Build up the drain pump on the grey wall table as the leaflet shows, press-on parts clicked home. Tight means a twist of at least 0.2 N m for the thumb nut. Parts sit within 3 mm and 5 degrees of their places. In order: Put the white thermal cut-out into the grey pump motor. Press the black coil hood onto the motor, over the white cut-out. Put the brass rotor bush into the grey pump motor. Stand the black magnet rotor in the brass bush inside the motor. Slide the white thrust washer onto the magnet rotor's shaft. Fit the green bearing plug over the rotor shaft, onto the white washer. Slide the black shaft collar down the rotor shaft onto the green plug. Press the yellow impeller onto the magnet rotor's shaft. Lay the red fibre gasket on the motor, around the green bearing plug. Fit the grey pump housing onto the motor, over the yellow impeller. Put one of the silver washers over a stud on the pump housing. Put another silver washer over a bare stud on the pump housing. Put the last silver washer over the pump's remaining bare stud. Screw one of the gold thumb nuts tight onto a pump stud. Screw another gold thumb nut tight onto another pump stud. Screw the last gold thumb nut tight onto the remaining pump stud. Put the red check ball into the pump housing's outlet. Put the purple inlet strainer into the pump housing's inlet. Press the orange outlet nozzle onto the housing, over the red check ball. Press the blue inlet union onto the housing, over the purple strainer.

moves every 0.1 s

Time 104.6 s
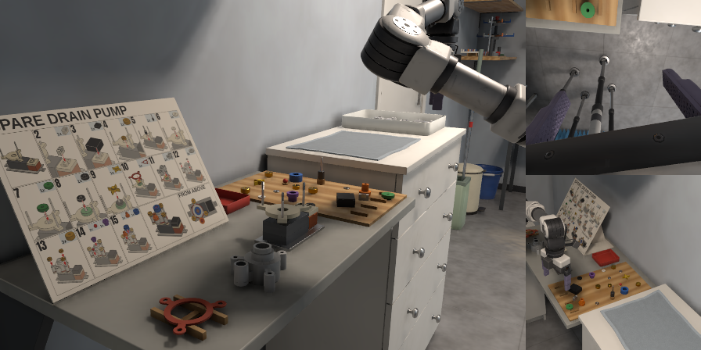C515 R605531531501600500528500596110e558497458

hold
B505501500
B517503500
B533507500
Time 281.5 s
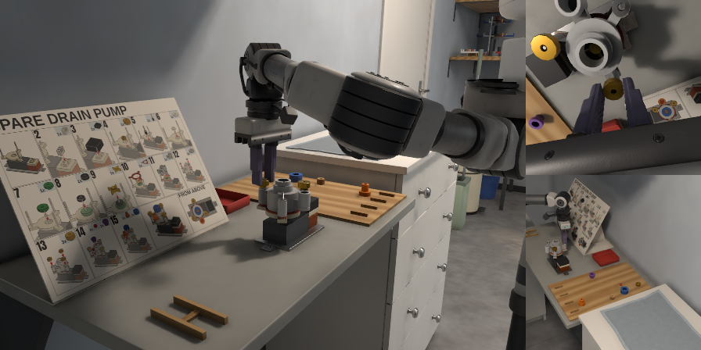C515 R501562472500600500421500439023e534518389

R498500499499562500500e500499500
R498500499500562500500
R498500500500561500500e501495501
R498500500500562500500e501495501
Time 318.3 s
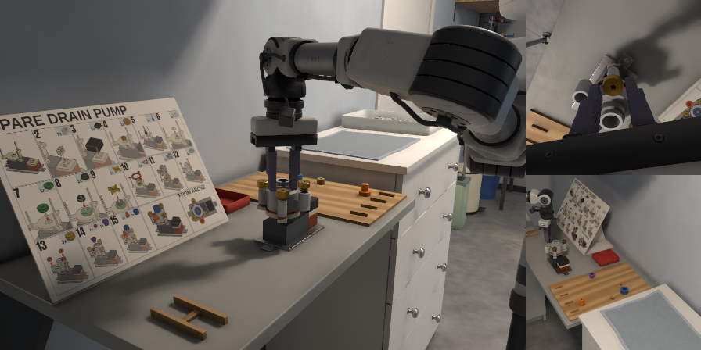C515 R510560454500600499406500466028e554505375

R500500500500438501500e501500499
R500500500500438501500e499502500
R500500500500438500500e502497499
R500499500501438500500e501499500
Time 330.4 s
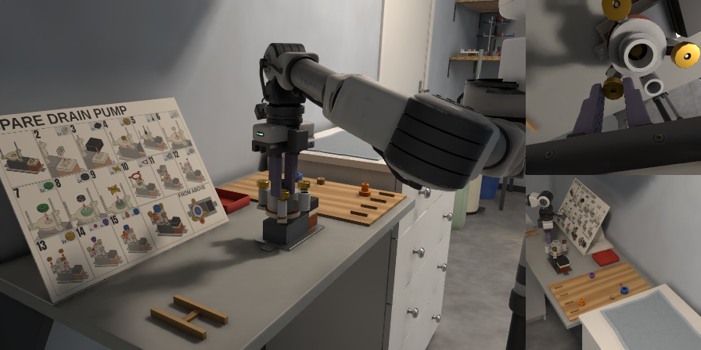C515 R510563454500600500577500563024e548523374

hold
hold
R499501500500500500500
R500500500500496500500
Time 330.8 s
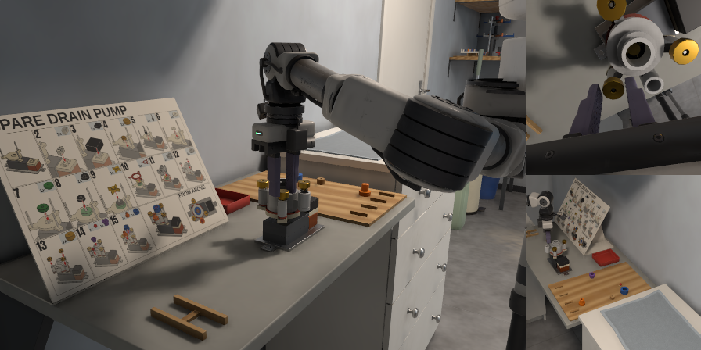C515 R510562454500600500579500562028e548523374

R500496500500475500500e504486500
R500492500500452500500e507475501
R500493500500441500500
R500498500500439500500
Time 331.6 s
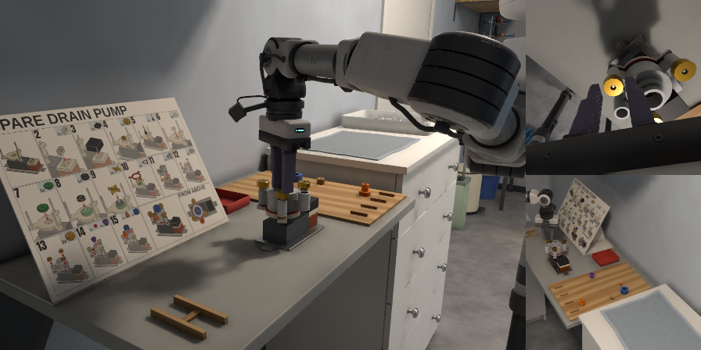C515 R510560454500600500447500585028e553507375

R500500500500438500500e500498501
R500500500501438500500e501497501
R500500500501438500500e500502499
R500500500500438500500e500500500
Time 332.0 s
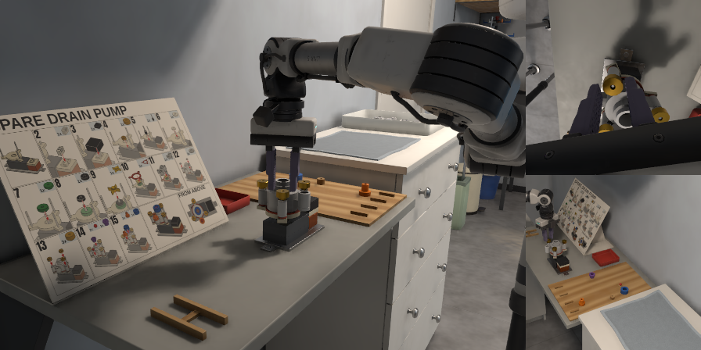C515 R510560454500600500401500512028e554505375

R500500500500438500500e499503500
R500500500500438501500e501498500
R500500500500438501500e501498500
R500500500500438500500e499502500
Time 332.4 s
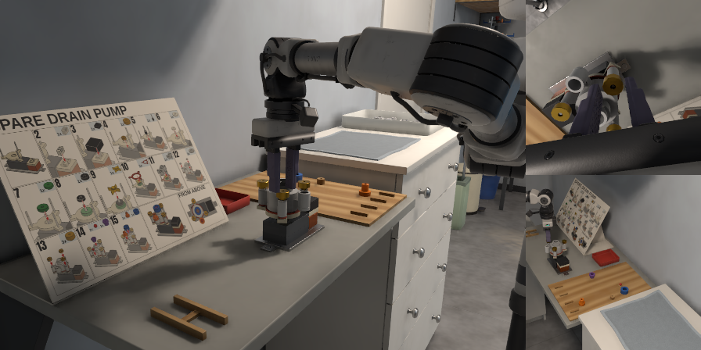C515 R510560454500600499429499430028e554505375

R500500500501438500500e500501500
R500500500500438500500e499503499
R501500500500438500500e501497500
R500500501500438500500e500501499
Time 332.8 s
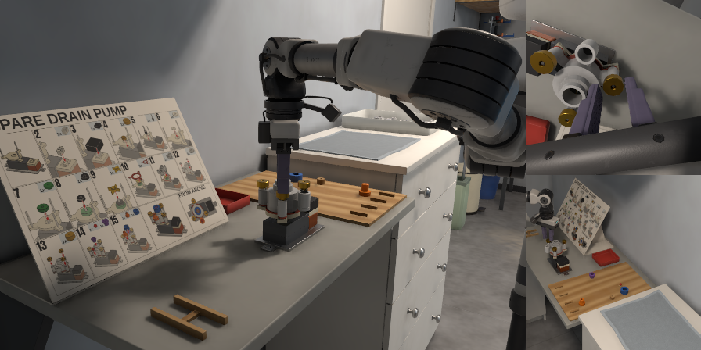C515 R510560454501600500510500401028e554506375

R500500500500438501500e502497500
R500500500500438501500e500502499
R500500500500438500500e500501499
R500501500500438500500e500501499
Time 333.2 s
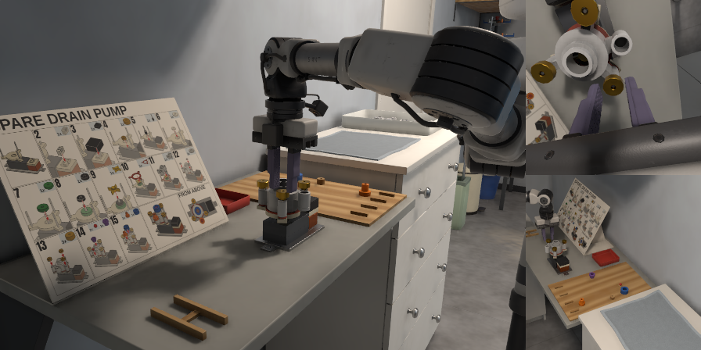C515 R510560454500600500584500446028e554506375

R500504500500438500500
R500507500500442500500e507483503
R500506500500463500500e505488502
R500503500500485500500
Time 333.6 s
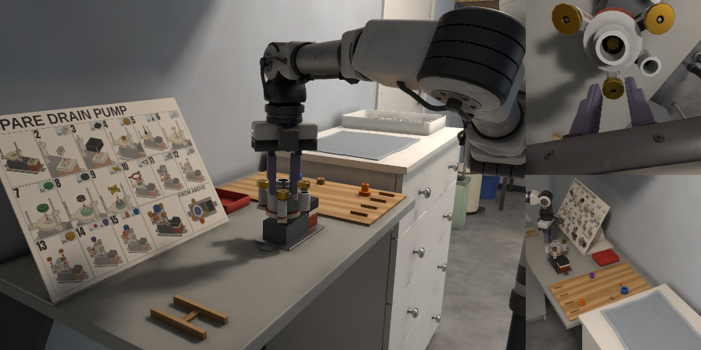C515 R510562454500600500598500519028e555501376

hold
hold
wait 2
R500500500500501500486
hold
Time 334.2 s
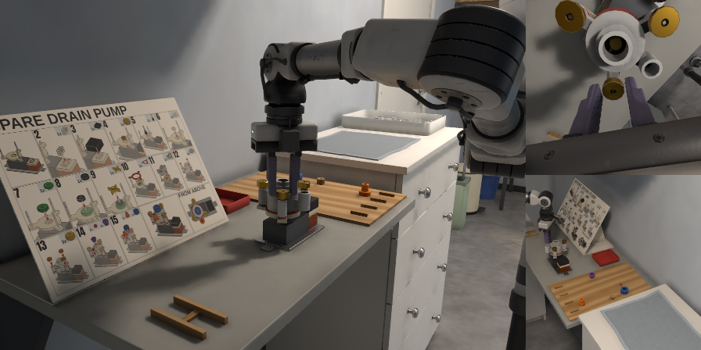C515 R510562454500600500598500521028e556501376

hold
hold
hold
hold
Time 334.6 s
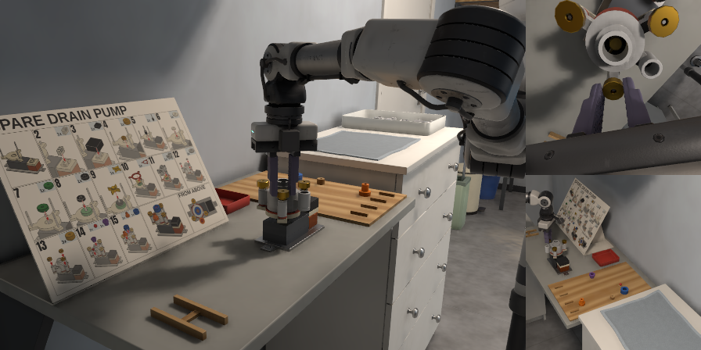C515 R510562454500600500598500520023e556501376

R500500500500512500500
R500500500500534500500
R500500500500551500500
R500500500500557500500e490526496
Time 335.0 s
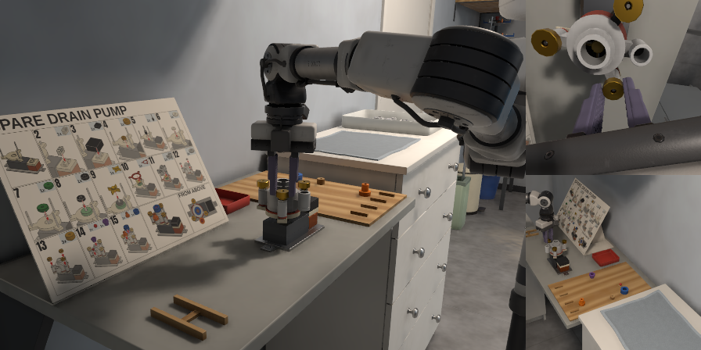C515 R510563454500600500595500469023e554506375

R500500500500557500500
R500499500500558500500
R500499500500558499500
R500499500500558499500
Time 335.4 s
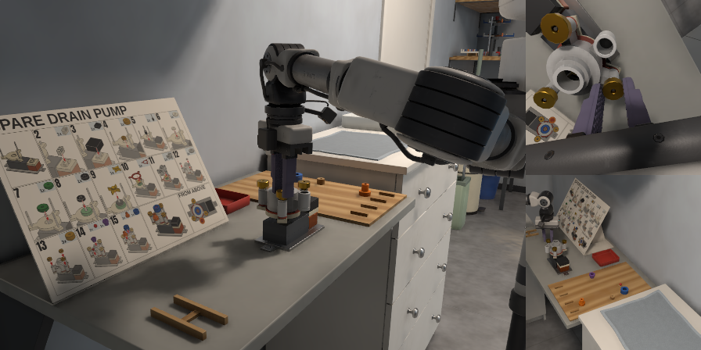C515 R510563454500600500550500413023e550516374

R500499500500557500500e497506501
R500499500500557500500
R500499500500558500500e500498501
R499499500500558500500e500498501
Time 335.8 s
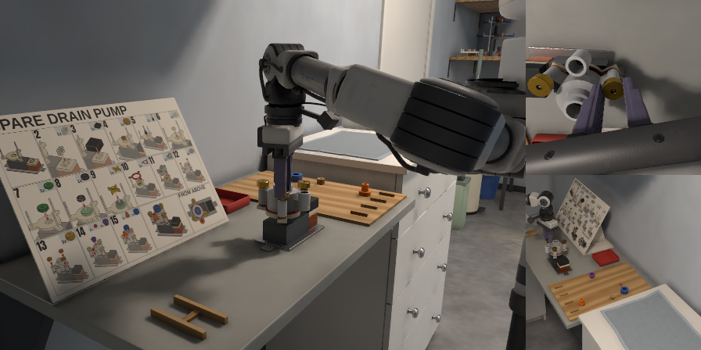C515 R510563454500600500460500409023e549518374

R500499500500558500500e500498501
R500499500499558500500e500497501
R500499501499558500500
R500499501500557500500e499500501
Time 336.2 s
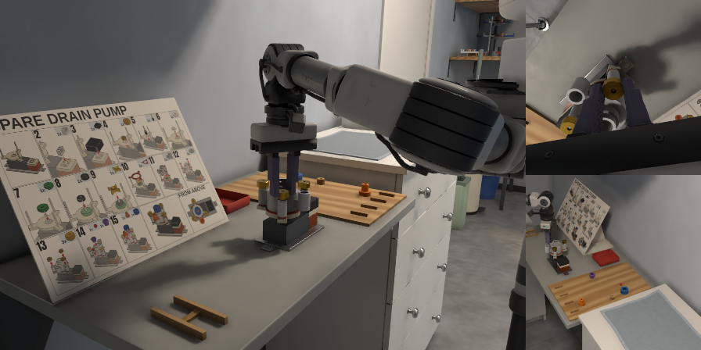C515 R510563454500600499405500468023e549518374

R500499501500557500500e500499500
R500499500500558500500e501498500
R500499500500558500500e500501500
R500499500500558500500e499504500
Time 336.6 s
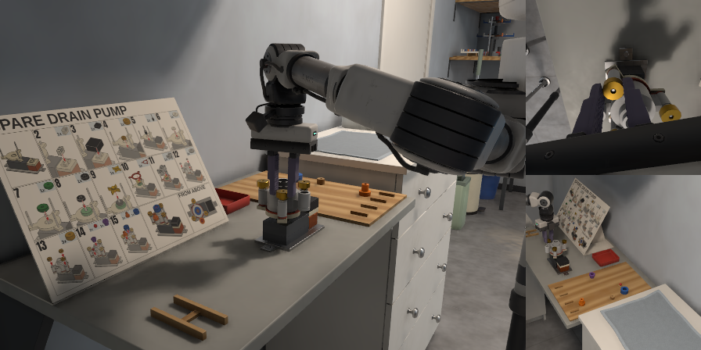C515 R510563454500600500413500549023e549518374

R500499501500558500500e501497500
R500499501500558500500
R500499500499558500500e501496500
R500499500499558500500e500497501
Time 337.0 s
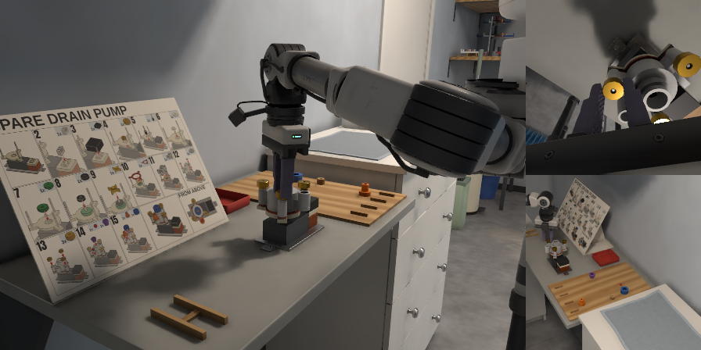C515 R510563454499600500478500598023e549519374

R500499500499557500500e500497501
R500500500499557499500e500498500
R500499500499558500500
R500499500499558500500
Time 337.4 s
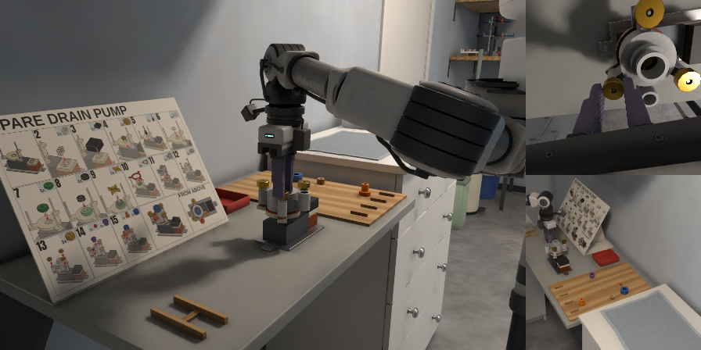C515 R510563454500600500557500582023e549519374

R500499500500545500510
R500499500500523500505
hold
hold
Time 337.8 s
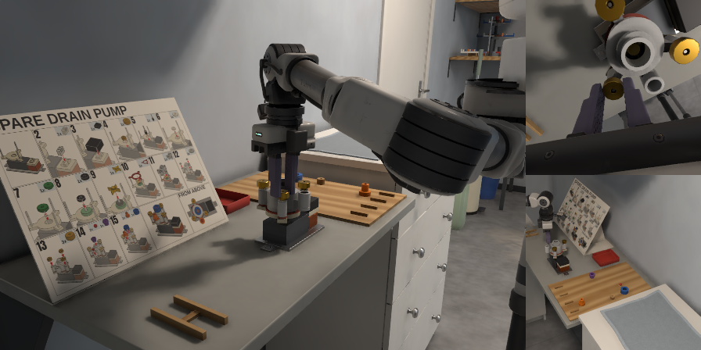C515 R510563454500600500580500561029e547524374

hold
R500500500
R500498500500487500500
R500494500500463500500e505480501
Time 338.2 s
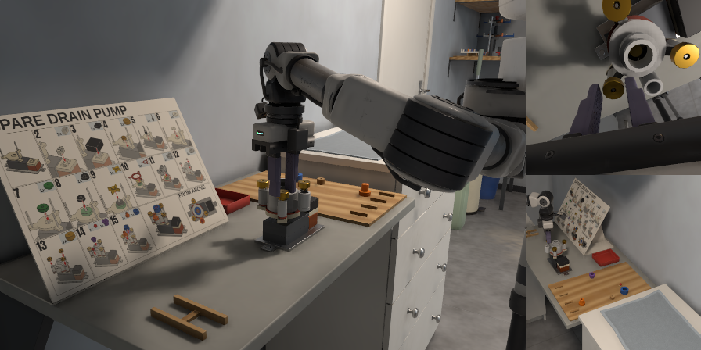C515 R510562454500600500571500571028e548523374

R500493500500445500500e508472501
R500496500500439500500
R500499500501438500500
R500500500501438500500
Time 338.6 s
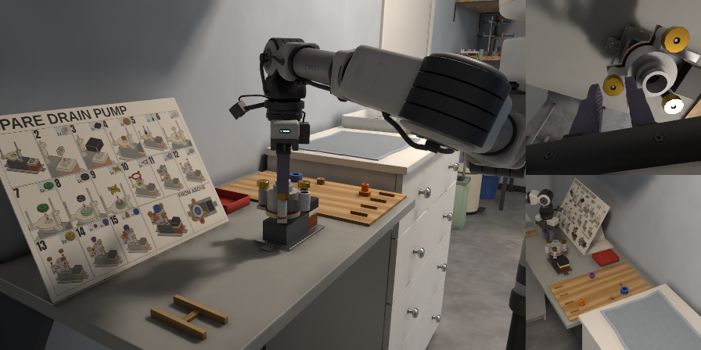C515 R510560454500600500491500600028e551512374

R501500500500438500500
R500500500500438500500e505487502
R500500500500438500500e504491501
R500500500501438500500e501499500
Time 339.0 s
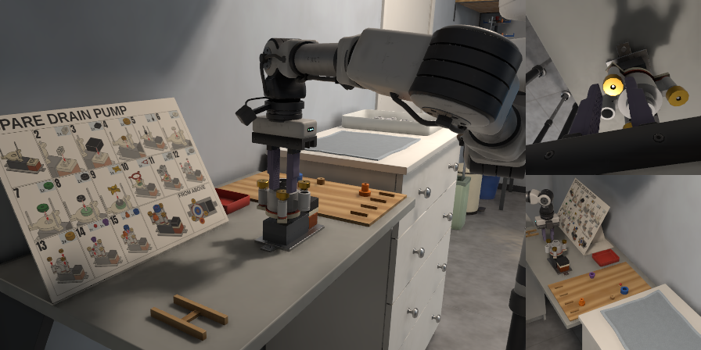C515 R510560454500600499416501555028e554506375

R500500500500438501500e500499500
R500500500500438501500e499503499
R500500500500438500500e499503499
R500500500501438500500e500501500
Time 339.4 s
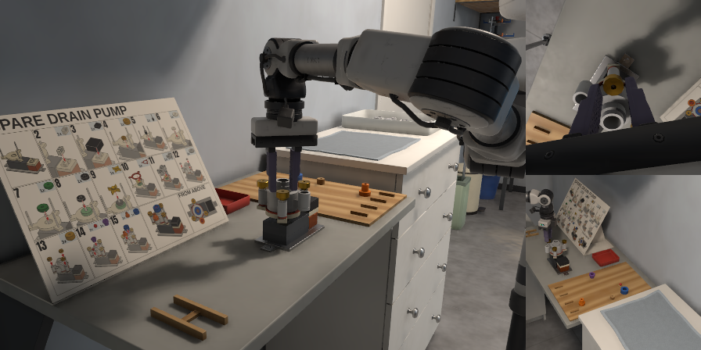C515 R510560454500600499405500469028e553506375

R500500500500438500500e501498500
R500500500500438501500e502497500
R500500500500438501500e500502499
R500500500500438500500e500500500
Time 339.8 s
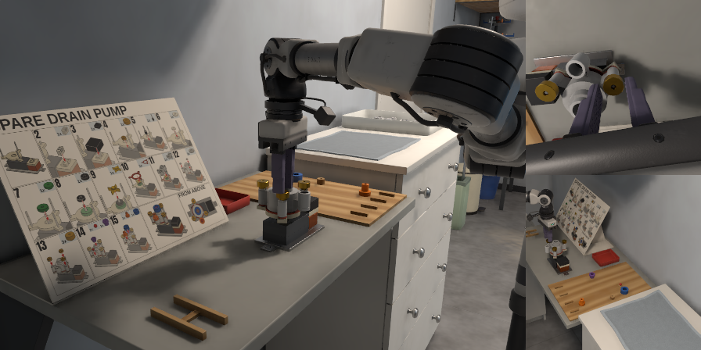C515 R510560454500600500465500406028e554506375

R500500500501438500500e499504499
R500500500500438500500e500501499
R500500500500438500500e500501499
R500500500500438500500e501497501
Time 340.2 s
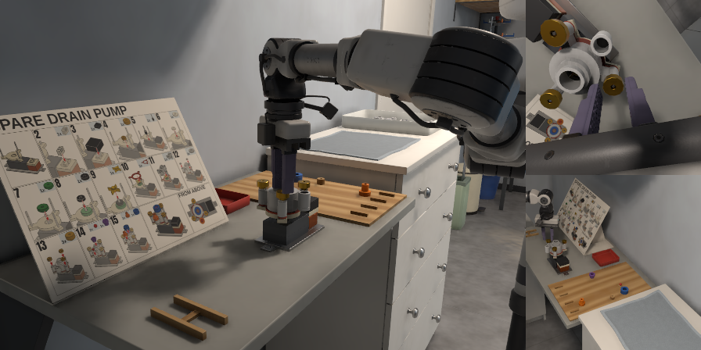C515 R510560454501600500551500414028e554506375

R500500500500438501500e501498500
R500500500500438501500e499502500
R500502500500438500500e500500500
R500507500500438500500
